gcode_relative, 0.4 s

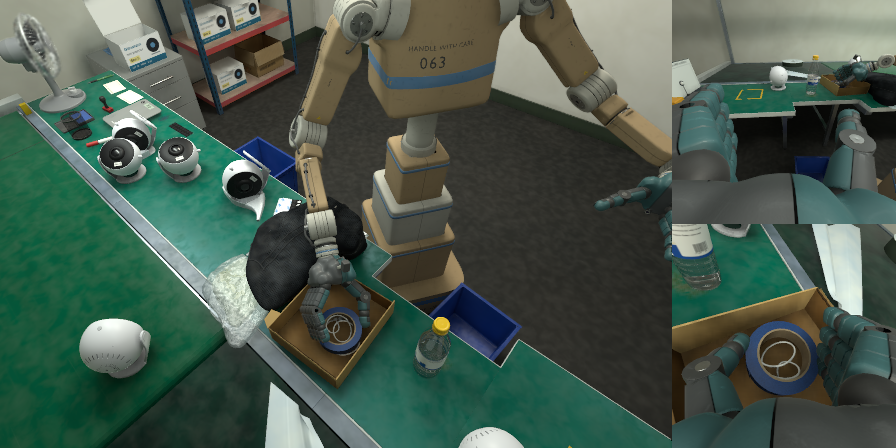R 589 -434 58, 83 -1 -56, 13 -96 23, 103, tips 0 -65 181, 43 64 184, 14 64 184, -14 64 184, -43 64 184. L 589 355 218, 50 -86 -7, -87 -50 1, 156, tips 0 97 180, 43 -93 183, 14 -93 183, -14 -93 183, -43 -93 183. Camera 1030 -519 966, -65 13 -75, 23 97 -4

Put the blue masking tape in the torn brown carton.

T1 G91 G1 X0.0 Y0.0 Z0.0 A0.0 B0.0 C0.0 S109.1
T1 M100 (thumb) 0.0 -8.7 -0.4
T1 M100 (index) 0.0 7.3 -0.1
T1 M100 (middle) 0.0 7.4 -0.1
T1 M100 (ring) 0.0 7.4 -0.1
T1 M100 (little) 0.0 7.3 -0.1
